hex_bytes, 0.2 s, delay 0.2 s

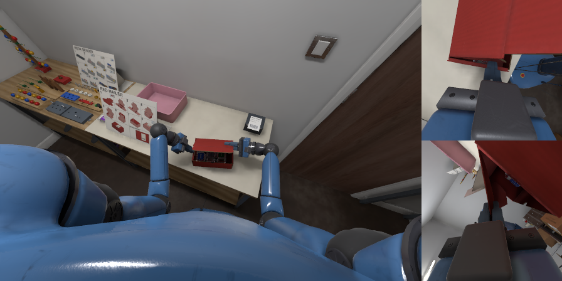R 89 666 396, -90 30 31, 1 74 -67, 9. L -106 697 378, 58 81 -1, -6 3 -100, 0. Base. Camera 809, 0 84 54, 100 0 0

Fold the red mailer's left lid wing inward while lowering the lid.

800800800800800800F3E7CA8146B491B7AE82ADC9800800800
